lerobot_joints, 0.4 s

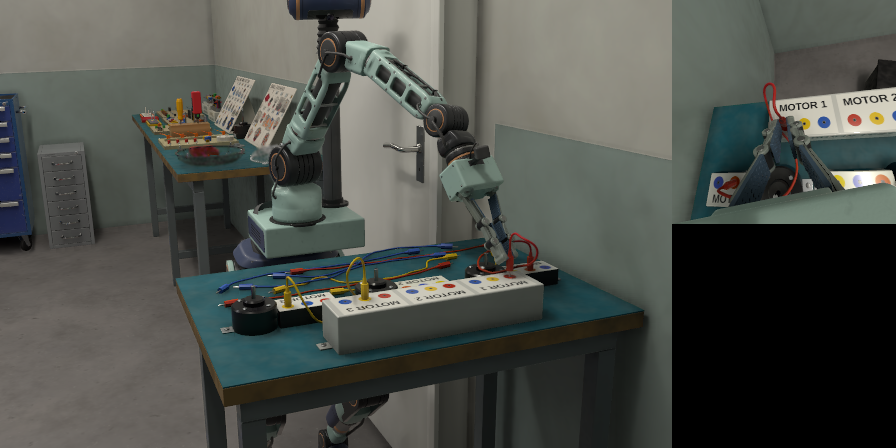R joints -18 32 0 85 -10 25 15, 721 202 932, 61 12 -78, 19 -98 0, 11. Torso joints 218. Base. Camera 1827 -480 1333, -92 30 -26, 32 95 -2
{"j1.pos": -17.8, "j2.pos": 31.9, "j3.pos": 0.2, "j4.pos": 85.1, "j5.pos": -10.3, "j6.pos": 25.0, "j7.pos": 14.7, "grip.pos": 8, "t1.pos": 218.4, "forward.pos": 0.0, "left.pos": 0.0, "turn_left.pos": 0.0}

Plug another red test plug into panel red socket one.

{"j1.pos": -17.9, "j2.pos": 33.5, "j3.pos": 0.0, "j4.pos": 85.7, "j5.pos": -10.4, "j6.pos": 23.4, "j7.pos": 15.0, "grip.pos": 0, "t1.pos": 218.3, "forward.pos": 0.0, "left.pos": -0.2, "turn_left.pos": 0.0}
